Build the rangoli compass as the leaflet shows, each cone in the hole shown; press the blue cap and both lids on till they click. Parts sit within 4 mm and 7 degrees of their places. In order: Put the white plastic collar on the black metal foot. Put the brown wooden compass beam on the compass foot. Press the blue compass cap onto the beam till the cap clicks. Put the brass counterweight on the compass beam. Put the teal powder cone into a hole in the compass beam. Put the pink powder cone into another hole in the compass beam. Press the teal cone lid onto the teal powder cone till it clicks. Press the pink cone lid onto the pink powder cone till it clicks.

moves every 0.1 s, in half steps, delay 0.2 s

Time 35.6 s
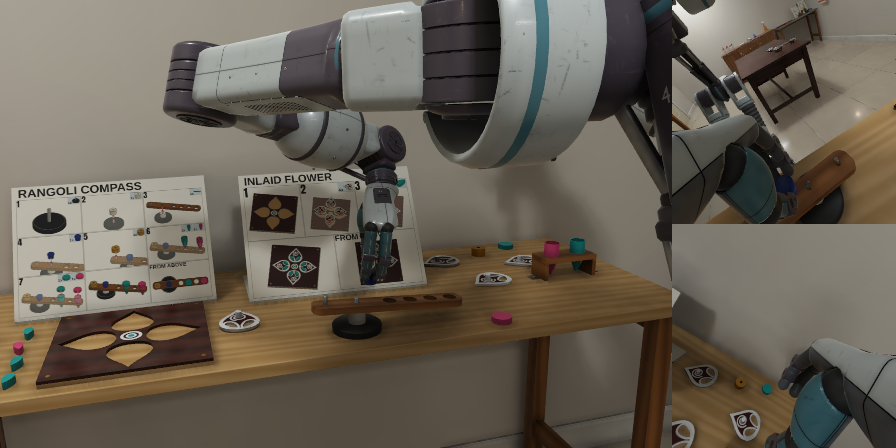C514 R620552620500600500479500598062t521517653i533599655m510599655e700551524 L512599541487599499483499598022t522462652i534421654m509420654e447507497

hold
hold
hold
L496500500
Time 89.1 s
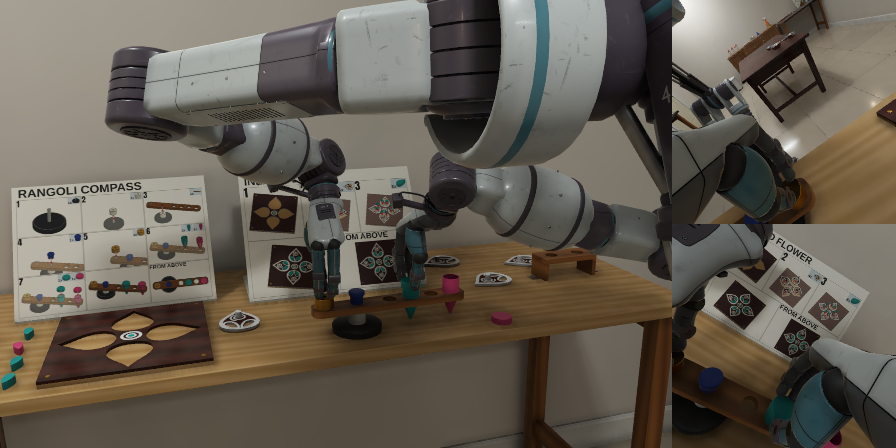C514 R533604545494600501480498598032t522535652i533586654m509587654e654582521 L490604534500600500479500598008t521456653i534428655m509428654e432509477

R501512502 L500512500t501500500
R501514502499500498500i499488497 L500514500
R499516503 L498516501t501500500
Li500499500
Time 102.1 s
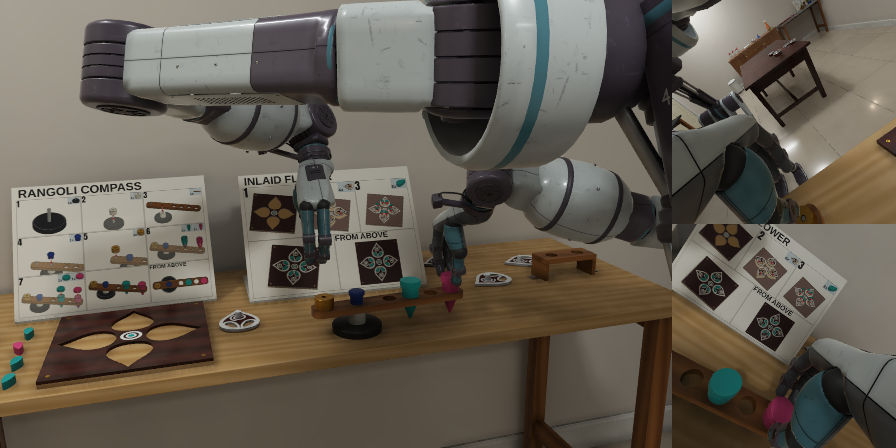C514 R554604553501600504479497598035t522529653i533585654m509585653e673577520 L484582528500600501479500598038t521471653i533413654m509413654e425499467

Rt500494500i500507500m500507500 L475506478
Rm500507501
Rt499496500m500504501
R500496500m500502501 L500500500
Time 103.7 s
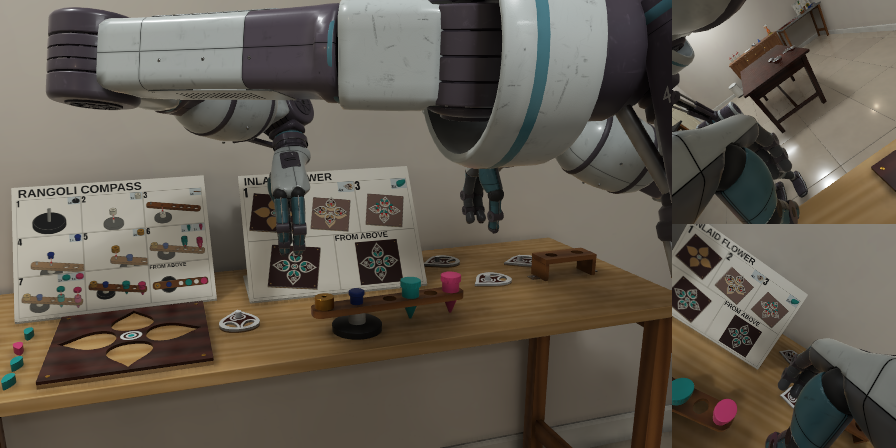C514 R572577556500600500479501598060t521518653i534598654m509598654e685565524 L475577520501600499479501598040t521472653i533412654m509412654e421497456

hold
hold
hold
hold
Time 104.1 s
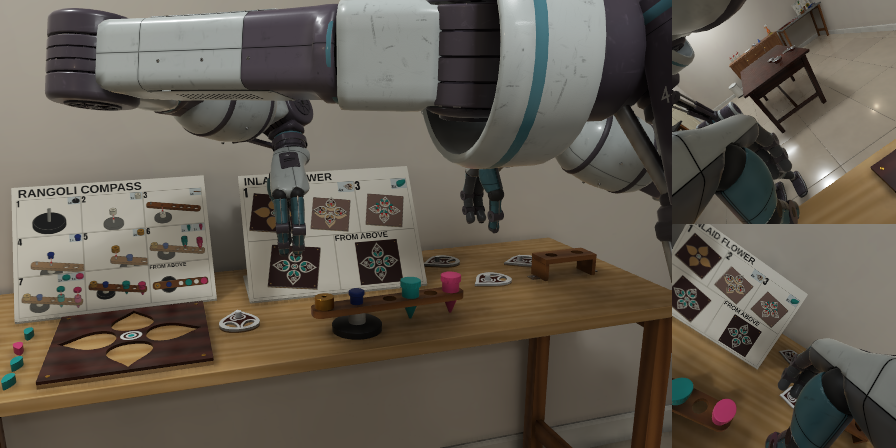C514 R571577556501600499479501598060t521518653i534598654m509598654e685565524 L475577520501600499479501598040t521472653i533412654m509412654e421497456

hold
hold
hold
hold
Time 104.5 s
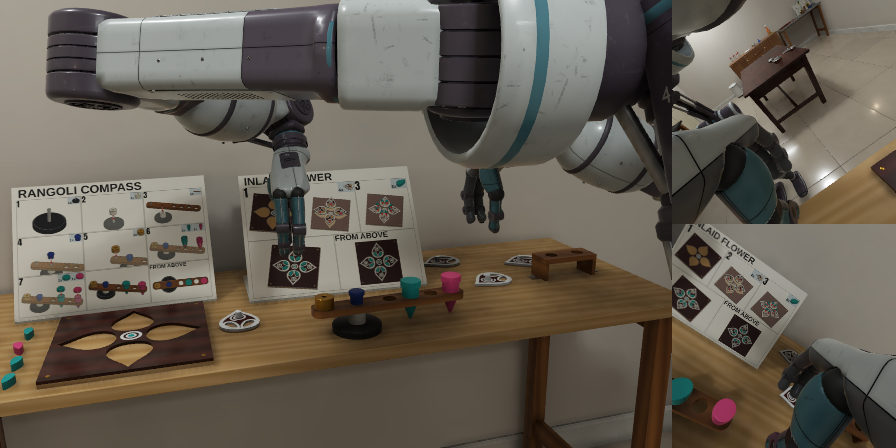C514 R571577556501600499479501598060t521518653i534598654m509598654e685565524 L475577520501600499479501598040t521472653i533412654m509412654e421497456

hold
hold
hold
hold
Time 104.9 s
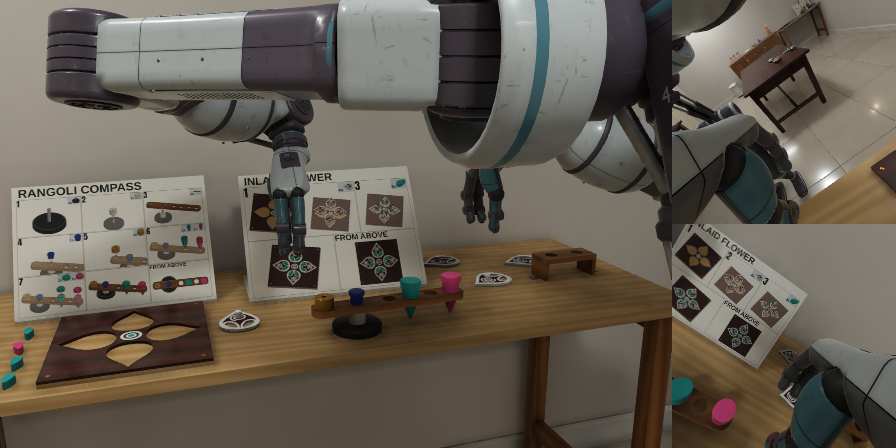C514 R571577556501600499479501598060t521518653i534598654m509598654e685565524 L475577520501600499479501598040t521472653i533412654m509412654e421497456

done
